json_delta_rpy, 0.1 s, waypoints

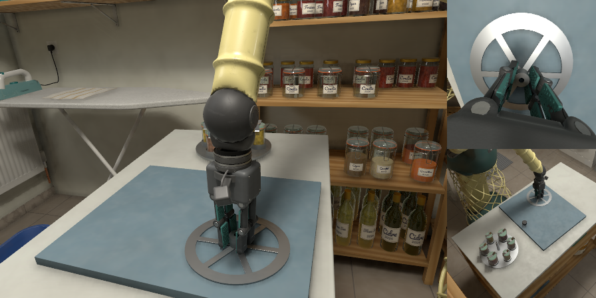R 638 -6 41, 0 0 -100, 87 -49 0, 24. Base. Camera 614 481 410, 7 -93 -37, -100 -6 -6

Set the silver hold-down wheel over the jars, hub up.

{"arm": {"position": {"x": 0.5, "y": -0.2, "z": 8.6}, "rotation": {"roll": -0.1, "pitch": -0.3, "yaw": 0.6}, "grip": 0.14}, "base": {"forward": 0.3, "left": 0.0, "turn_left": 0.0}}
